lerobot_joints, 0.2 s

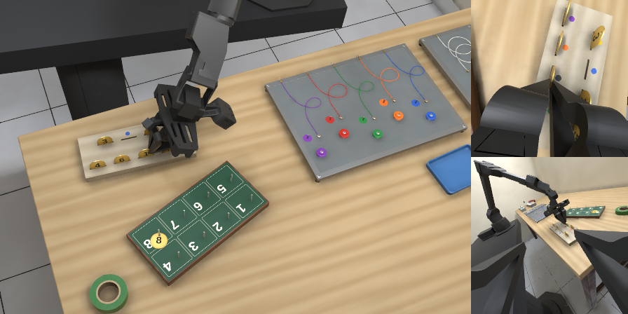R joints 27 0 148 123 58 33, 311 -180 187, 28 94 -20, 95 -30 -10, 66. L joints 34 36 90 33 41 105, 458 117 34, 5 -46 -89, -100 -8 -2, 1. Camera 1064 86 960, -51 16 -84, 23 97 5
{"right_j1.pos": 26.7, "right_j2.pos": -0.4, "right_j3.pos": 148.1, "right_j4.pos": 122.8, "right_j5.pos": 58.5, "right_j6.pos": 33.1, "right_grip.pos": 100, "left_j1.pos": 33.7, "left_j2.pos": 35.5, "left_j3.pos": 90.0, "left_j4.pos": 33.1, "left_j5.pos": 40.9, "left_j6.pos": 105.0, "left_grip.pos": 1}

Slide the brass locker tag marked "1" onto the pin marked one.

{"right_j1.pos": 26.7, "right_j2.pos": -0.4, "right_j3.pos": 148.1, "right_j4.pos": 122.8, "right_j5.pos": 58.5, "right_j6.pos": 33.1, "right_grip.pos": 100, "left_j1.pos": 33.4, "left_j2.pos": 32.3, "left_j3.pos": 89.8, "left_j4.pos": 32.1, "left_j5.pos": 43.0, "left_j6.pos": 104.2, "left_grip.pos": 0}
